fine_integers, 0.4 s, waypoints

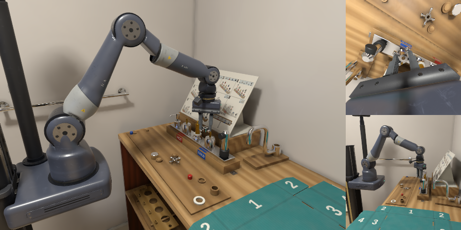R 576 -67 154, -1 0 -100, -70 71 0, 28. Base. Camera 51 -730 510, 46 82 -34, 87 -49 -1
57571,-6691,15431,11945,-29013,-55,2795,0,0,0

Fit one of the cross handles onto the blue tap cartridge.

61601,-5222,14514,12085,-28995,57,8,-1,1,1
